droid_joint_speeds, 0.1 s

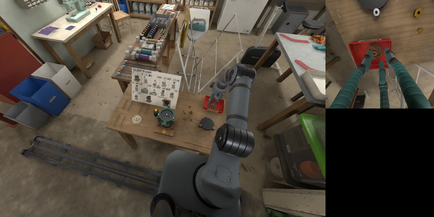R joints 13 -9 70 67 -13 46 -49, 696 -71 94, 6 -1 -100, -54 84 -4, 41. Torso joints 914. Base. Head 15 57. Camera 8 186 914, 52 14 -84, 25 -97 0

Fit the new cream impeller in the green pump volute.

[-0.11, -0.23, -0.77, 1.05, 0.06, -0.25, 0.43, 0.68, 0.000, 0.000, 0.000, 0.00, 0.00, 0.00]
